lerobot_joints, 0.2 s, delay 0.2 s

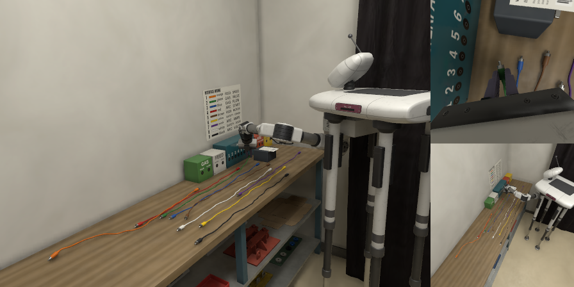R joints -93 110 94 101 55 63 41, 686 276 73, 32 -28 -91, -66 -75 0, 13. Torso joints 559. Base. Camera -928 1254 668, 88 -40 -26, -43 -90 -7
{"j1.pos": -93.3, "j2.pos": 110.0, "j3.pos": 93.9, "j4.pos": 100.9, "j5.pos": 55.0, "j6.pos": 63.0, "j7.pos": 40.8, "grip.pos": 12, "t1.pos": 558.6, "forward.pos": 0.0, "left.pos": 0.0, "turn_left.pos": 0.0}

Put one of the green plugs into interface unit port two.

{"j1.pos": -96.7, "j2.pos": 109.8, "j3.pos": 88.4, "j4.pos": 105.9, "j5.pos": 63.4, "j6.pos": 62.0, "j7.pos": 17.2, "grip.pos": 0, "t1.pos": 558.4, "forward.pos": -0.1, "left.pos": 0.1, "turn_left.pos": 0.0}
